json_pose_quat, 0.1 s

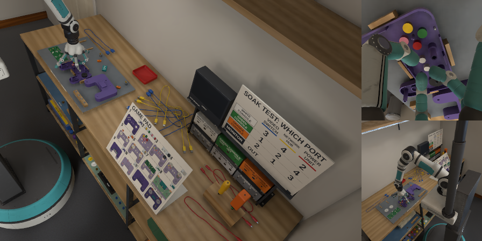R 546 102 863, -2 -5 -100, 17 -98 5, 22, tips 0 -19 133, 111 -36 130, 11 15 132, -11 15 133, -113 -37 129. Base. Camera 40 -1109 1983, 51 37 -78, 73 -66 17
{"arm": {"position": [0.546, 0.102, 0.863], "rotation": [0.027, 0.996, 0.087, -0.011], "gripper": 0.022, "thumb": [0.000, -0.019, 0.133], "index": [0.111, -0.036, 0.130], "middle": [0.011, 0.015, 0.132], "ring": [-0.011, 0.015, 0.133], "little": [-0.113, -0.037, 0.129]}, "base": [0.000, 0.000, 0.000]}

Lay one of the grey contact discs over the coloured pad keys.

{"arm": {"position": [0.553, 0.127, 0.874], "rotation": [0.020, 1.000, -0.004, -0.014], "gripper": 0.042, "thumb": [0.000, -0.030, 0.133], "index": [0.113, -0.037, 0.129], "middle": [0.018, 0.025, 0.132], "ring": [-0.018, 0.025, 0.133], "little": [-0.112, -0.036, 0.130]}}
